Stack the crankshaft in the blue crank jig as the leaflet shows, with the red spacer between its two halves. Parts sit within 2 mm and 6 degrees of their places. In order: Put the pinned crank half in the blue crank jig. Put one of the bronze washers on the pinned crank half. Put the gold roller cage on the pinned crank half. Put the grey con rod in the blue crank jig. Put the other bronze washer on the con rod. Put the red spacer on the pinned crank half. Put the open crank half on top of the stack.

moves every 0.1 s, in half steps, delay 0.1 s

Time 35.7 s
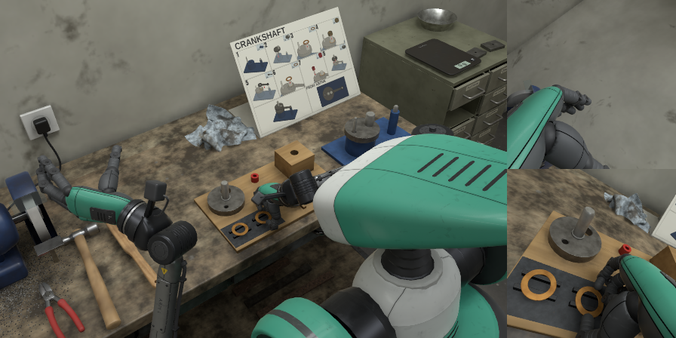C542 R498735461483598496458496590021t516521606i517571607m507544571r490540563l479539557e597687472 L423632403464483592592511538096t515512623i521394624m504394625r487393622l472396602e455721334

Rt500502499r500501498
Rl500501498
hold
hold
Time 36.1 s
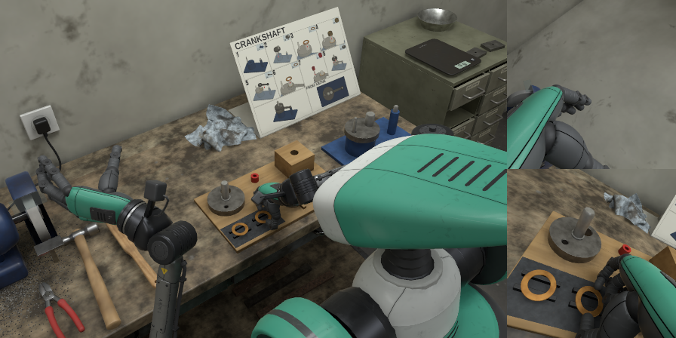C542 R498734461483598496458496590021t517521607i517571607m507544568r490541560l478540555e597687472 L423632403464483592592511538096t515512623i521394624m504394625r487393622l472396602e455721334

Rl501499500
hold
hold
Rl501499500
hold
Ri501498500
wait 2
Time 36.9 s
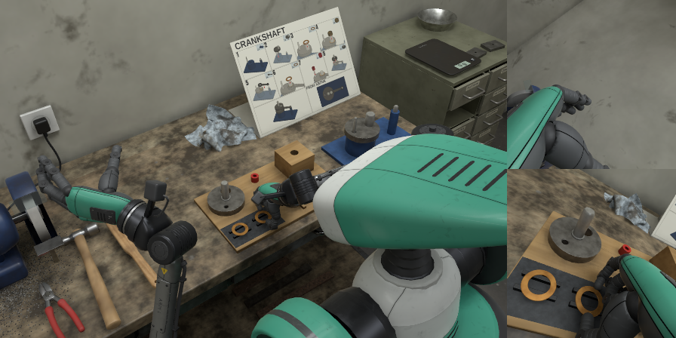C542 R498734461483598496458496590021t517522606i517571608m507544568r490541560l480539554e597687472 L423632403464483592592511538096t515512623i521394624m504394625r487393622l472396602e455721334

hold
R500498500
R500496500
R500494500
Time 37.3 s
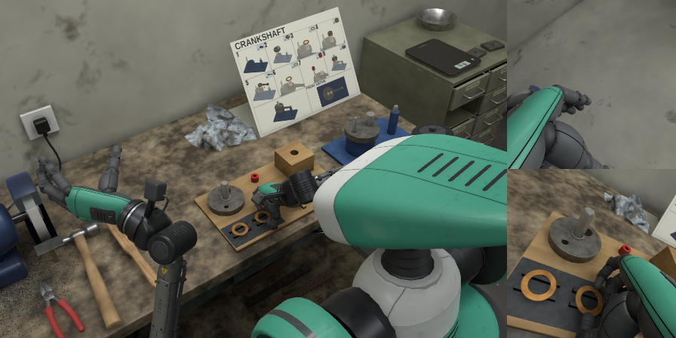C542 R498734461483598496458496590020t517522606i517572608m507544568r490541560l480539554e597687472 L423632403464483592592511538096t515512623i521394624m504394625r487393622l472396602e455721334

R501490499
R503472500
R508454506
R527438524500504500500
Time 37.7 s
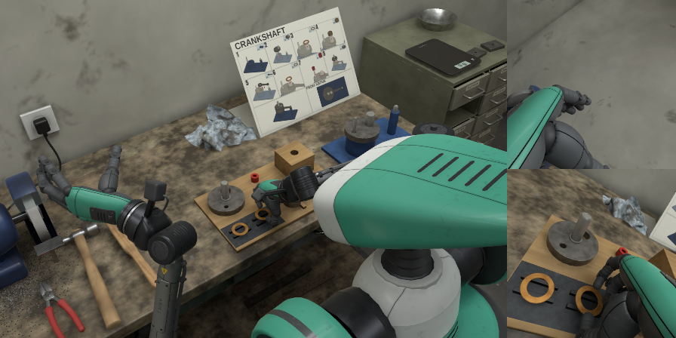C542 R498730461483598496457496590020t517522606i517572608m507544568r490541560l480539554e598687472 L423632403464483592592511538096t515512623i521394624m504394625r487393622l472396602e455721334

R551434543499506499500
R573444558499508499500e582468495
R585462568500510500500e595472485
R589472573500510500500e599478477
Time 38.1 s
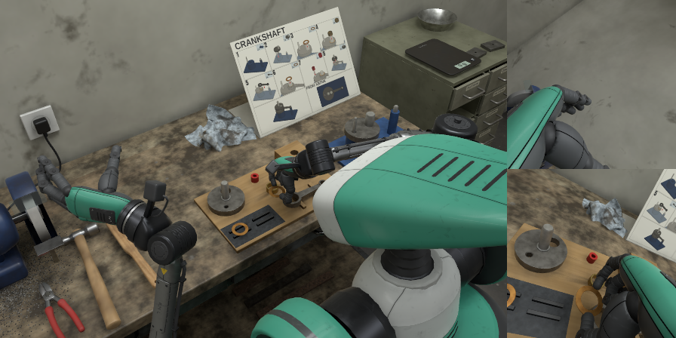C542 R509719471483598496462497592020t517522606i517572608m507544568r490541560l480539554e608681472 L423632403464483592592511538096t515512623i521394624m504394625r487393622l472396602e455721334

R588474574500510500500e596480471
R588474574500512500500
R588474574500512500500
R588472574500510497500
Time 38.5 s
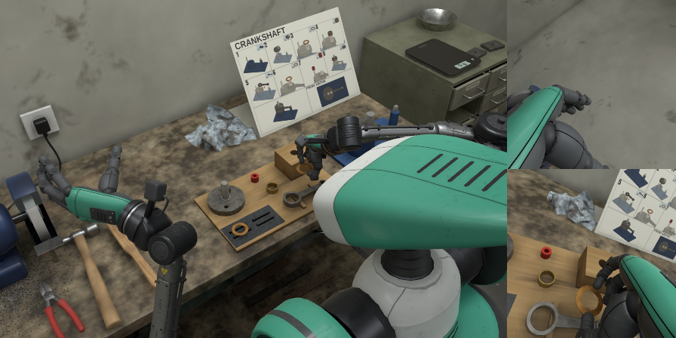C542 R527713486482598498469496595020t517522606i517572608m507544568r490541560l480539554e628677466 L423632403464483592592511538096t515512623i521394624m504394625r487393622l472396602e455721334

R591474574500510497500
R591474574500510500500
R589474573500512500500
R588472574500512500500
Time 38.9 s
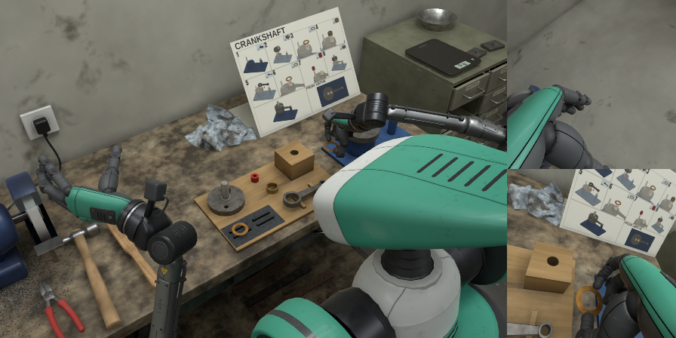C542 R546708501482598499476497597020t517522606i517572608m507544568r490541560l480539554e642674458 L424631403464483592592511538096t515512623i521394624m504394625r487393622l472396602e455721334

R588472574500512500500
R588474574500510500500
R586476573501510499500
R578486578501510499500
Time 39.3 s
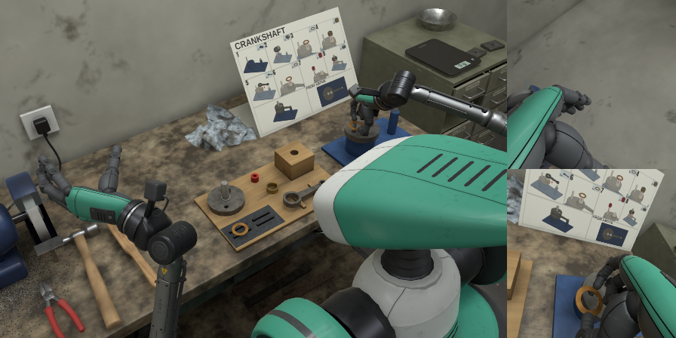C542 R564703517482598500483497599020t517522606i517572608m507544568r490541560l480539554e649672451 L424632403464483592592511538096t515512623i521394624m504394625r487393622l472396602e455721334

R564498580500510500500
R538510571500510500500
R517516550
R502512526
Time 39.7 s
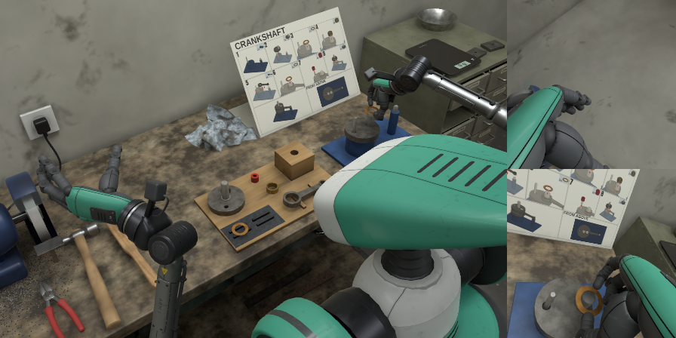C542 R575703532483598501490497599020t517522606i517572608m507544568r490541560l480539554e650672450 L424631403464483592592511538096t515512623i521394624m504394625r487393622l472396602e455721334

R500504508503502500500
hold
hold
hold
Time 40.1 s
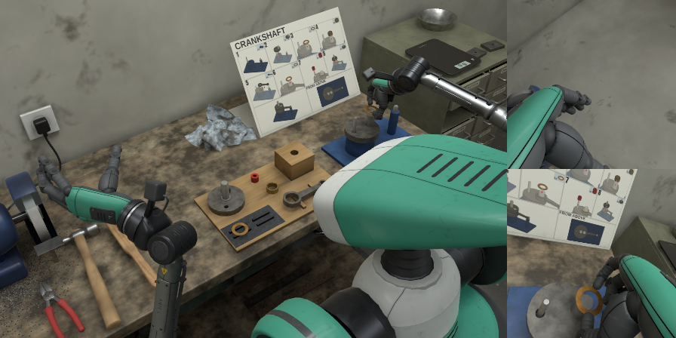C542 R575704534483598502491496600020t517522606i517572608m507544568r490541560l480539554e649673451 L424631403464483592592511538096t515512623i521394624m504394625r487393622l472396602e455721334

R500504500
R501508501
R503510503
R501510504
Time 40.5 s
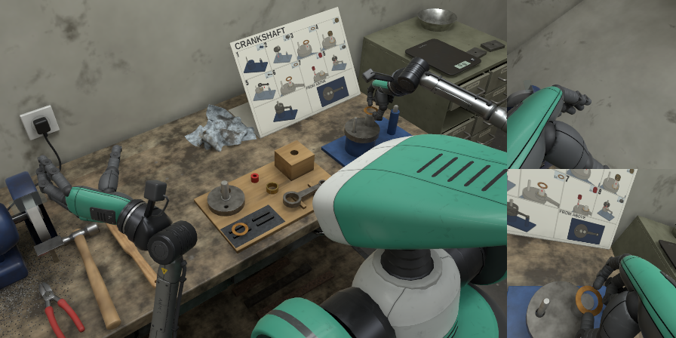C542 R576705534483598502491496600020t517522606i517572608m507544568r490541560l480539554e649673451 L423632403464483592592511538096t515512623i521394624m504394625r487393622l472396602e455721334

R501510504
R500512503
R501512501
R500512500
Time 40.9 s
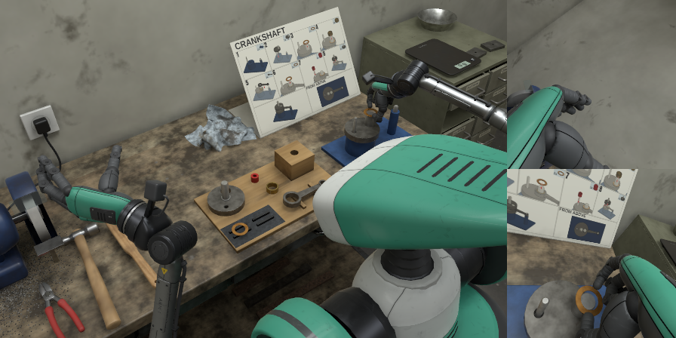C542 R576708535483598502491496600020t517522606i517572608m507544568r490541560l480539554e649673451 L424632403464483592592511538096t515512623i521394624m504394625r487393622l472396602e455721334

R500510500500500503500
R501512499498498507500
R503514500498498515500
R503512500498498524500
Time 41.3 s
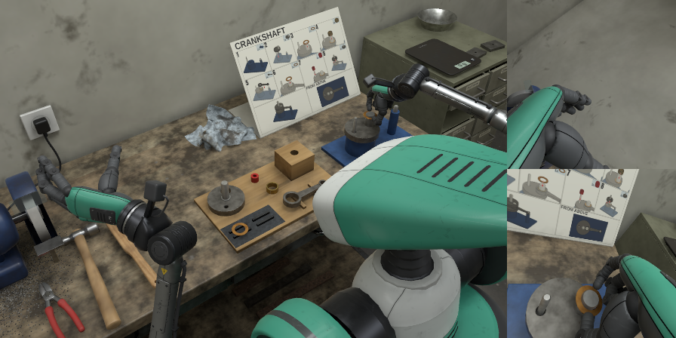C542 R576710535480598501490497599020t517522606i517572608m507544568r490541560l480539554e649673451 L423632403464483592592511538096t515512623i521394624m504394625r487393622l472396602e455721334

R503510500497500532500
R503510500496500534500
R503512500496498531500
R503514500498498527500l500499500
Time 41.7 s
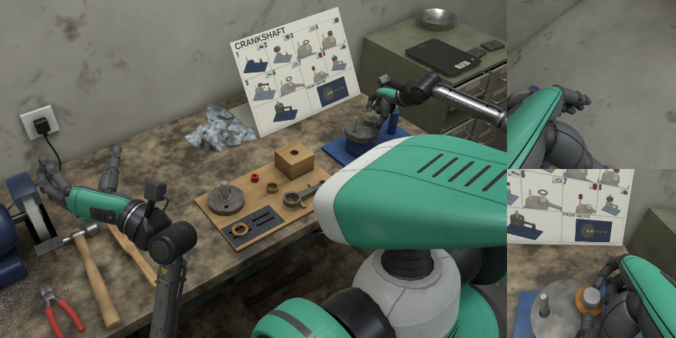C542 R575712535459591499491497600020t517522606i517572608m507544568r490541560l480539554e653672446 L424631403464483592592511538096t515512623i521394624m504394625r487393622l472396602e455721334

R501514501499500517500
R501512501i500498500
R500498500500500500500
hold
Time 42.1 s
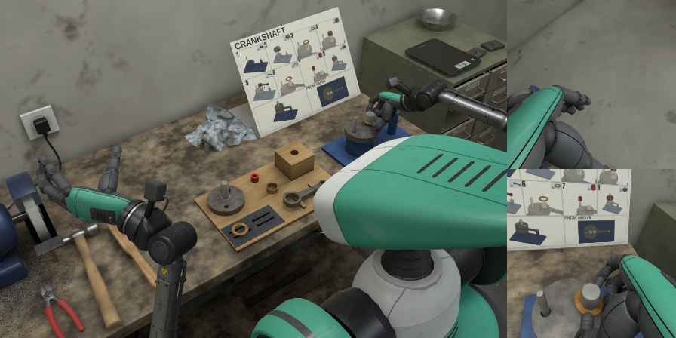C542 R575714535451587499491496599021t517522606i517572608m507544568r490541560l479538554e655671444 L424631403464483592592511538096t515512623i521394624m504394625r487393622l472396602e455721334

Ri500498499
hold
hold
hold
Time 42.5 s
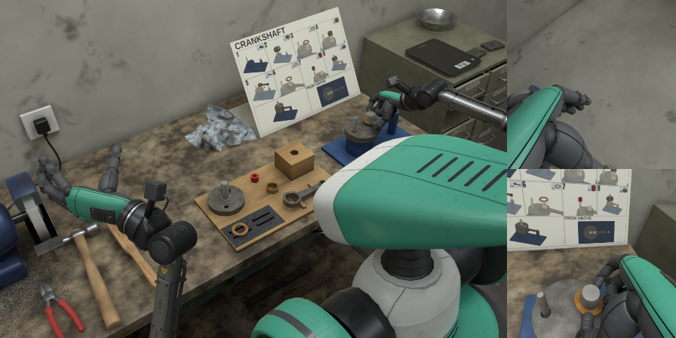C542 R575713535451587499491496599021t517522606i517572608m507544568r490541560l479538554e655671444 L424631403464483592592511538096t515512623i521394624m504394625r487393622l472396602e455721334

R500500500499500501500
R503500500500502503500
R504504502
R504508502
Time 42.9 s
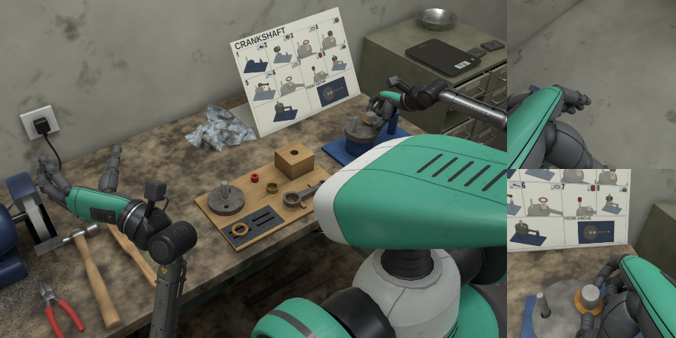C542 R575713535450586499491496600021t517522606i517572608m507544568r490541560l479538554e655671444 L424631403464483592592511538096t515512623i521394624m504394625r487393622l472396602e455721334

R501510501
R501512501
R501514501
R501514501
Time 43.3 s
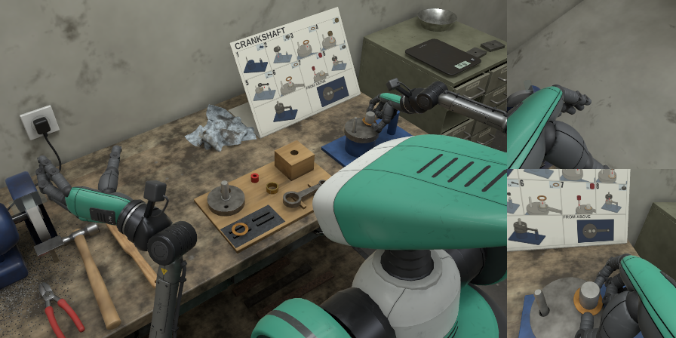C542 R575715535450586499491496600021t517522606i517572608m507544568r490541560l479538554e655671444 L423632403464483592592511538096t515512623i521394624m504394625r487393622l472396602e455721334

R501512501
hold
R500500500
hold
